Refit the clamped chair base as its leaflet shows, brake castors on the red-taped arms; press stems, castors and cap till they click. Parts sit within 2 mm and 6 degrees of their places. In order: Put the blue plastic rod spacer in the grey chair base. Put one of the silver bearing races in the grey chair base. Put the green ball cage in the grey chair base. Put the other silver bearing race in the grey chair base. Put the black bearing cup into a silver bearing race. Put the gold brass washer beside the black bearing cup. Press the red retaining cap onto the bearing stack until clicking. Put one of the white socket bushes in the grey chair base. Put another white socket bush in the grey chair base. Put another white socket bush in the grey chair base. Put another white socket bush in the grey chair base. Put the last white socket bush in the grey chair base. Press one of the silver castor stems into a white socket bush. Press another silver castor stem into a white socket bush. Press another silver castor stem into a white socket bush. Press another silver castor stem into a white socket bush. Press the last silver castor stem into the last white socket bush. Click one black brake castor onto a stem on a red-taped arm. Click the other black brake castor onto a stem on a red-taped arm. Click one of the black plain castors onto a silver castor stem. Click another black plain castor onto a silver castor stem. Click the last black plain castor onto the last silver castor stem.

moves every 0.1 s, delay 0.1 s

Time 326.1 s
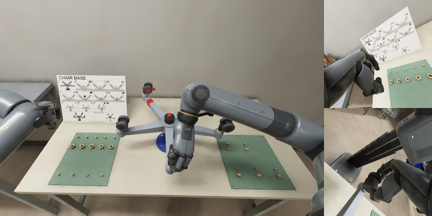C543 R510614313465594501499501400056t517510624i527583625m506583625r487542558e601575296 L389613349500600500534500406010t518472608i526435609m506457575r487459567e380588240 E490543

Rt500498500i500502500r500499505
Rr500499505
Rr500499504
hold
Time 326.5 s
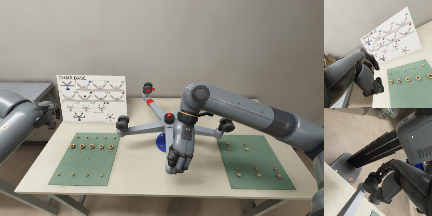C543 R510614313465594501499501400064t517506624i527587625m506587625r487541565e601575296 L389612350500600500534500406010t518472608i526435609m506457575r487459567e380588240 E490543

Rr500500501
R500499500r500500501
hold
R500495500
R500489500
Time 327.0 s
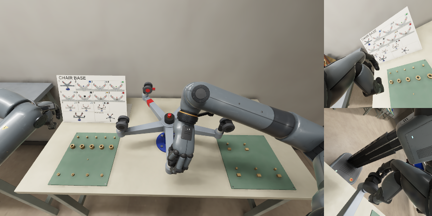C543 R510613313465594501499501400064t517506624i527587625m506587625r487540567e601575296 L389612350500600500534500406010t518472608i526435609m506457575r487459567e380588240 E490543

R500478500
R500467500
R504463500
R509464500
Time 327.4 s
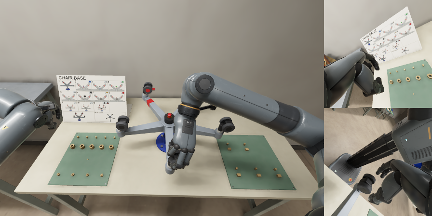C543 R510602313465594501499501400064t517506624i527587625m506587625r487540567e601570298 L389612350500600500534500406010t518472608i526435609m506457575r487459567e380588240 E490543

R518470499
R530479500
R541488500e527479474
R548494499
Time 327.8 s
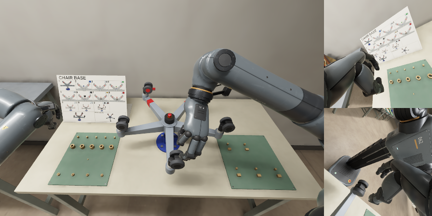C543 R520590313464593502499501400064t517506624i527587625m506587625r487540567e609562291 L389613349500600500534500406010t518472608i526435609m506457575r487459567e381588240 E490543

R552496499
R554496499499499499500
R554496499e519463460
R554497500e512452461
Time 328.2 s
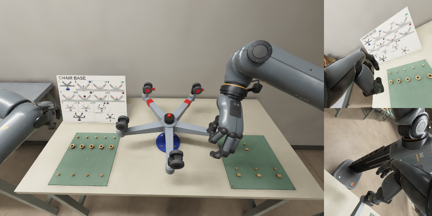C543 R543588312464593501499501400064t517506624i527587625m506587625r487540567e619549274 L389613350500600500534500406010t518472608i526435609m506457575r487459567e380588240 E490543

R549497499
R538497499499500499500
R530498499e479433483
R525498500e477445488
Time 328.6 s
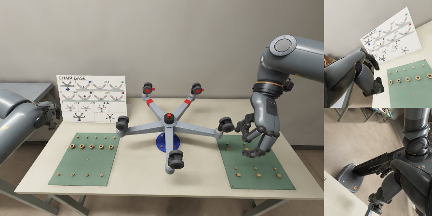C543 R562587312464593501499501400064t517506624i527587625m506587625r487540567e616522262 L389613350500600500534500406010t518472608i526435609m506457575r487459567e380588240 E490543

R522497501e484467491
R515499500
R507500499
hold
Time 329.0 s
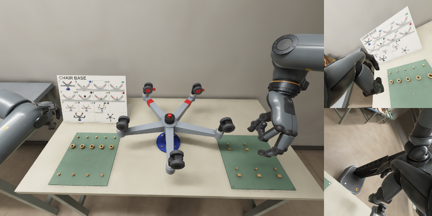C543 R570586312465594501499501400064t517506624i527587625m506587625r487540567e612513259 L389613350500600500534500406010t518472608i526435609m506457575r487459567e381588240 E490543

hold
hold
hold
hold
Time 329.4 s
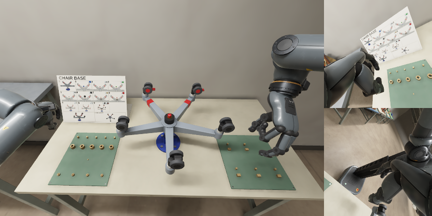C543 R570586312465594501499501400064t517506624i527587625m506587625r487540567e612513259 L389613350500600500534500406010t518472608i526435609m506457575r487459567e381588240 E490543

R501500500
hold
hold
hold
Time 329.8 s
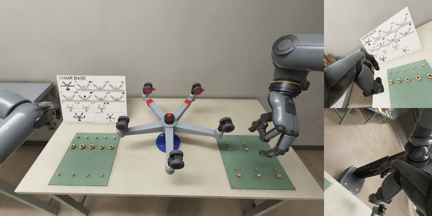C543 R570587312465594501499501400064t517506624i527587625m506587625r487540567e612513259 L389613350500600500534500406010t518472608i526435609m506457575r487459567e380588240 E490543

hold
hold
hold
hold
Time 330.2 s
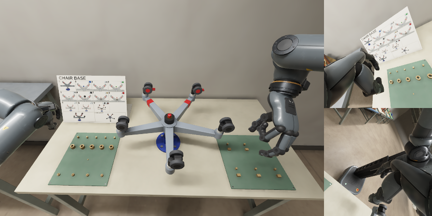C543 R570587312465594501499501400064t517506624i527587625m506587625r487540567e612513259 L389613350500600500534500406010t518472608i526435609m506457575r487459567e380588240 E490543

hold
hold
hold
hold
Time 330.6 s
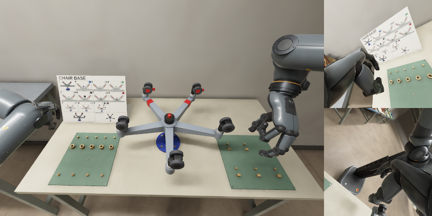C543 R570587312465594501499501400064t517506624i527587625m506587625r487540567e612513259 L389613350500600500534500406010t518472608i526435609m506457575r487459567e380588240 E490543

done
